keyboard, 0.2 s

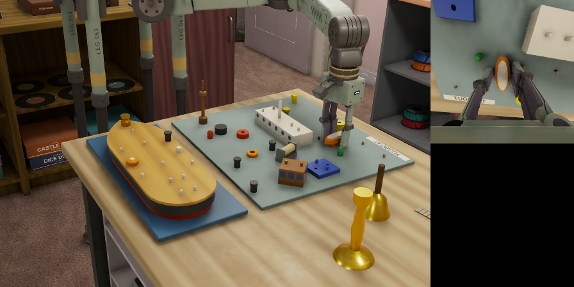R 283 555 1120, 0 100 0, -59 0 81, 37. Base. Camera 587, 0 46 89, 100 0 0

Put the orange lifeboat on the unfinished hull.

> x20
